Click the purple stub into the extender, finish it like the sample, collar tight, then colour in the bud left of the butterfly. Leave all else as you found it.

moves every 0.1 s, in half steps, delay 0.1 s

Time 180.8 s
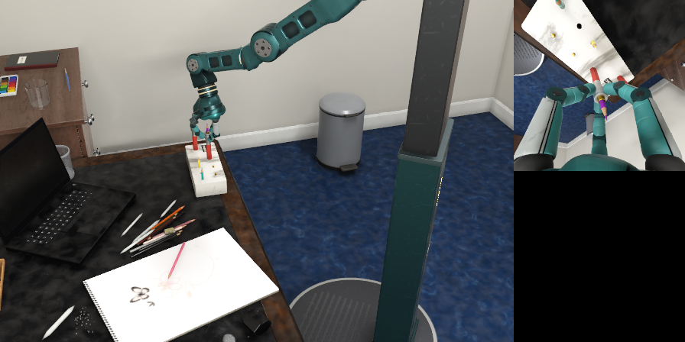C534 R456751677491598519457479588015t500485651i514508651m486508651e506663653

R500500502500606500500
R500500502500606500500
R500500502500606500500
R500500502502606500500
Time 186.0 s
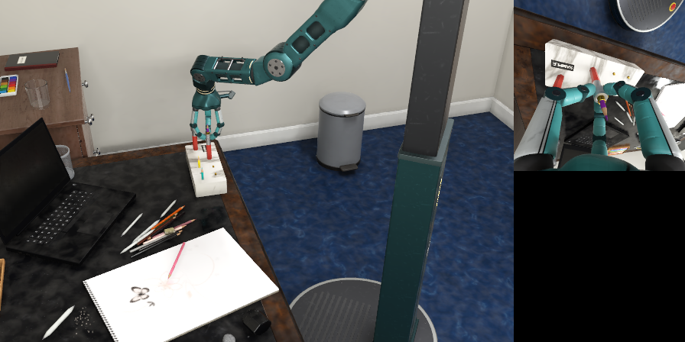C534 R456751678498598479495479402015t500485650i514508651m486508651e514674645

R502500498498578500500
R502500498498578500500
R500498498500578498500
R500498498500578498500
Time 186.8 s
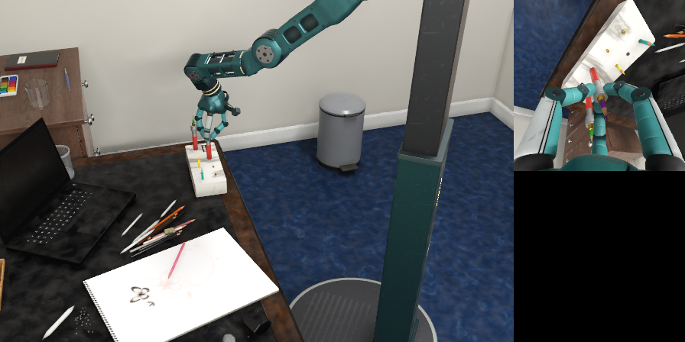C534 R456751678480598493408479468015t500485650i514508651m486508651e506666649

R500498498500578500500
R498500498498578500500
R498498498498578502500
R500498500500578502500
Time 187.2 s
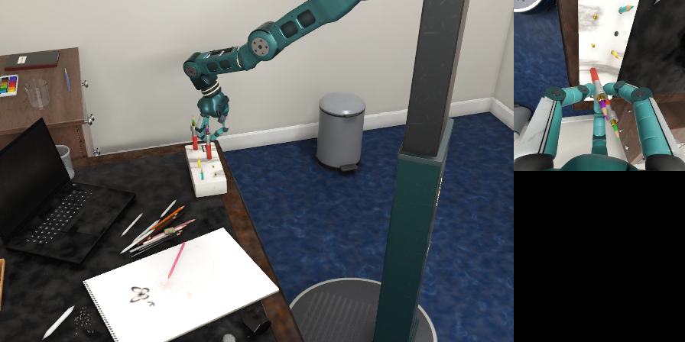C534 R456751677480598505406480526015t500485650i514508651m486508651e504662652

R498500500500578500500
R498500500500578500500
R498500500500578500500
R498500500500578502500
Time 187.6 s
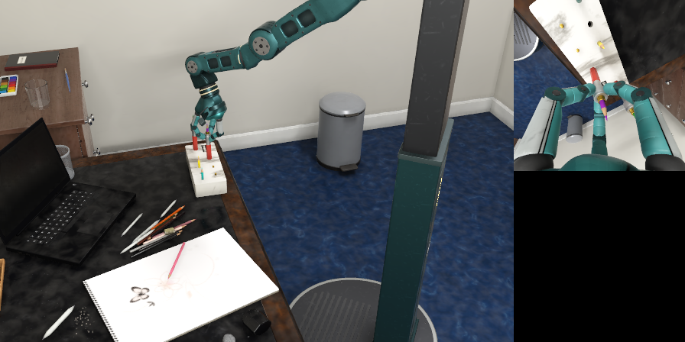C534 R456751677487598516436479574015t500485650i514508651m486508651e504662653

R498500500500578502500
R500500502500578500500
R498500502500578500500
R498500502500578500500
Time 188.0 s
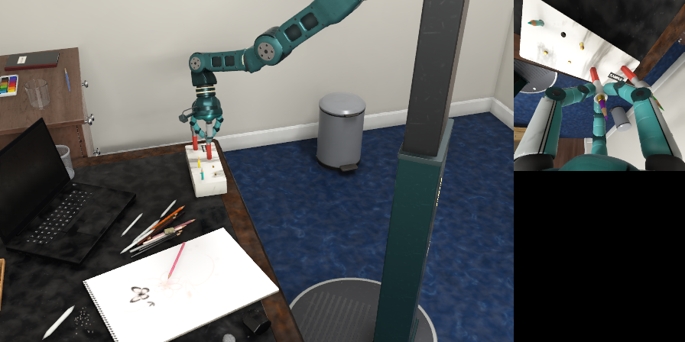C534 R456751677498598521488479597015t500485650i514508651m486508651e508666653

R500500502500578502500
R500500502502580502500
R500500502502578500500
R500500502500578500500
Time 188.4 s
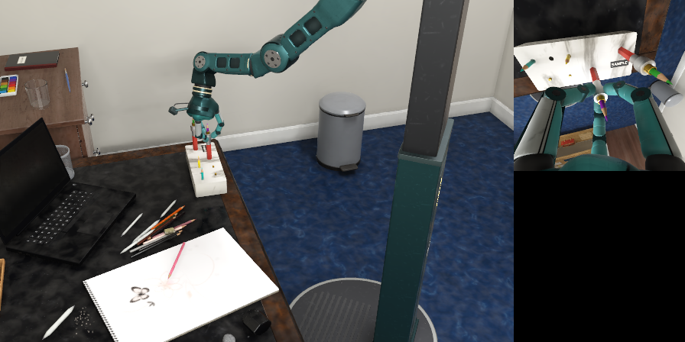C534 R456751677509598518545479587015t500485650i514508651m486508651e512670651

R500500502500578500500
R500500502500578500500
R500500502502578500500
R502500500502578500500
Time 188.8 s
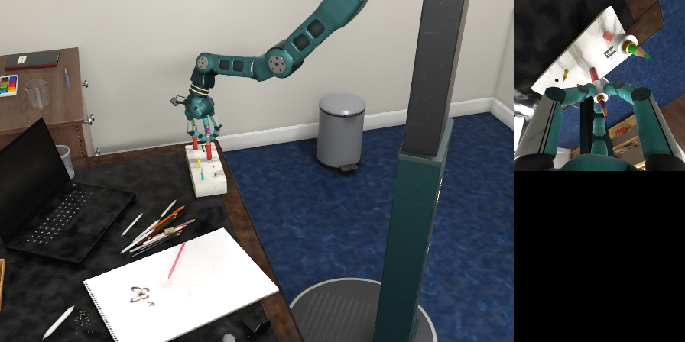C534 R456751678518598509586480547015t500485650i514508651m486508651e516674649

R502500500500578500500
R500500500500578500500
R500500500500568500500
R502500500500554500500
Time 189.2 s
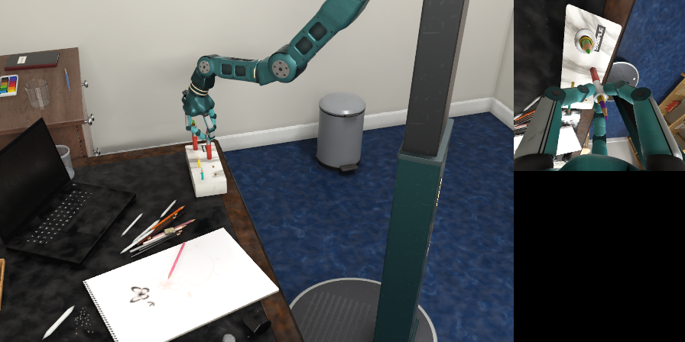C534 R456751678520598499598480499015t500485650i514508651m486508651e518676647

R502500500500530498500
R500500500500510498500
Rt500519489i474485480
R502500498500500500500
